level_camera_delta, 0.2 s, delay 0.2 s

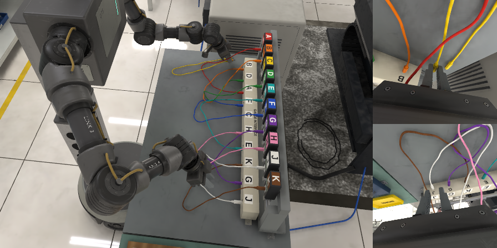R 89 1041 516, 50 86 -6, 11 0 99, 22. L 223 1137 1243, 49 86 12, -24 0 97, 11. Base. Camera 1178, 0 81 59, 100 -1 0

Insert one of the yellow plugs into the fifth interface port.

R500500500 L453419485500500500489
